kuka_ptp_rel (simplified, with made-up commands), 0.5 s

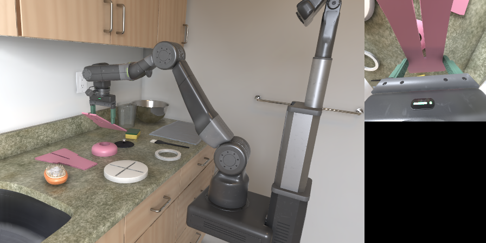R joints -7 47 51 -4 82 -94, 698 -6 145, 2 -7 -100, 98 19 0, 91. Torso joints 465. Base. Camera -189 919 479, 44 -86 -25, -88 -47 8

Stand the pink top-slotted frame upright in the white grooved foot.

PTP_REL {A1 4.60, A2 -13.33, A3 15.56, A4 25.86, A5 1.04, A6 -7.74}
GRIP(81.0)
